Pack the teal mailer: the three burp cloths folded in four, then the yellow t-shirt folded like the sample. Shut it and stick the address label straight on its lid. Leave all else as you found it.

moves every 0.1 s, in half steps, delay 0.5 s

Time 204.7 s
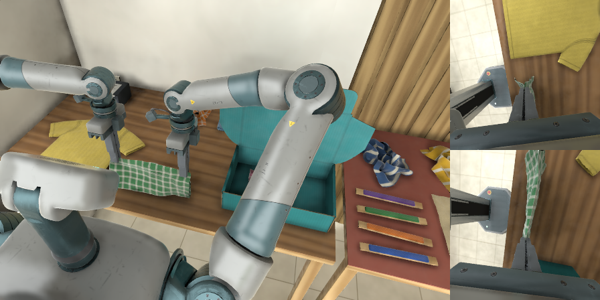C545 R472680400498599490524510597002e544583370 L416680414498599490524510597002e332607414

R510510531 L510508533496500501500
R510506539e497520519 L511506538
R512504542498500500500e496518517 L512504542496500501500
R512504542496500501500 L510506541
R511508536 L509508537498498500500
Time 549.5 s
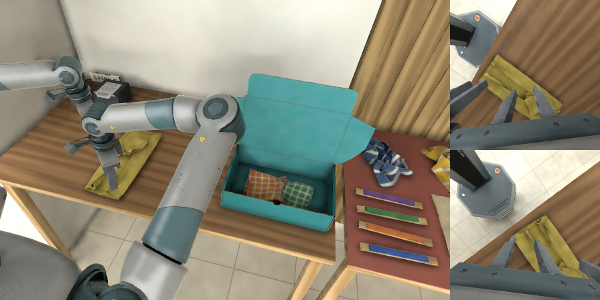C545 R411696406487599503454492588050e500611383 L395686442513599498454508588044e306622417

R506510499496540507500 L491528447504538493500
R506510499496538507500 L493530446506538492500
R504510499494538508500e511500495 L493530446506538492500
R503512497494538508500 L493532446506540492500
R504512499496540507500 L494534444504540493500
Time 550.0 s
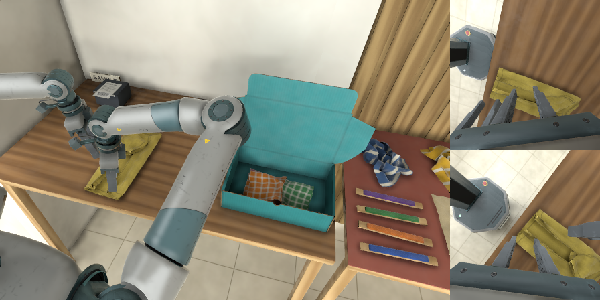C545 R413698406483599503481494598047e503611381 L393691432517598497482506598044e299626415

R504514499496540507500 L496534443504540493500
R502514500496538507500 L497534445505536495500
R501510498495526505500 L499522461503526495500
L499512478e498506499
hold
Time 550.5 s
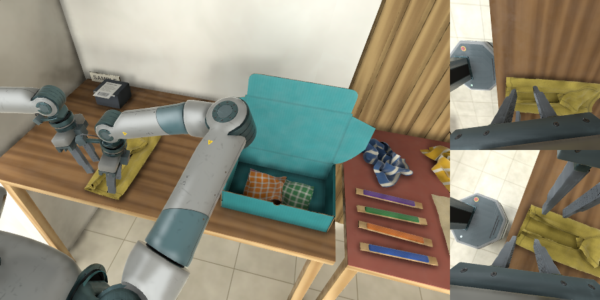C545 R413701406479598504510498599047e506611380 L391698421522597496510502599044e293632414

R501498498
L501498498
hold
hold
hold
